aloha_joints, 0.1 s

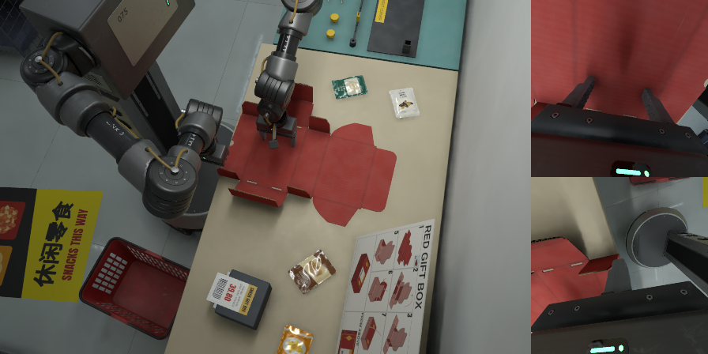R joints 86 19 -119 130 -69 -22 97, 336 -164 69, 0 -1 -100, -98 -19 0, 0. L joints 82 -1 -118 87 -62 -7 99, 453 21 15, 0 0 -100, -98 -18 0, 84. Torso joints 814. Base. Camera 838 -539 1288, -26 31 -91, 88 47 -9
[1.428, -0.022, -2.059, 1.521, -1.081, -0.118, 1.734, 0.77, 1.497, 0.333, -2.069, 2.270, -1.208, -0.379, 1.698, 0.00, 0.814, 0.000, 0.000, 0.000]

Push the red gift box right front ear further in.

[1.410, -0.026, -2.070, 1.494, -1.067, -0.120, 1.715, 0.77, 1.502, 0.347, -2.055, 2.228, -1.196, -0.334, 1.641, 0.00, 0.814, 0.000, 0.000, 0.000]
